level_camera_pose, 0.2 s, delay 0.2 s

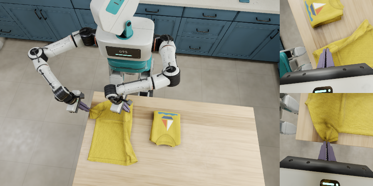R -348 1123 369, 27 96 -4, -14 0 -99, 4. L -76 1028 337, 24 97 -3, -31 5 -95, 3. Base. Camera 1155, 0 92 40, 100 0 0
R413781342527596496486500401004 L481757334524597497469505405003 B500500500

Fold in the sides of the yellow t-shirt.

R413781342529596496486500401001 L489757333521598498470504405001
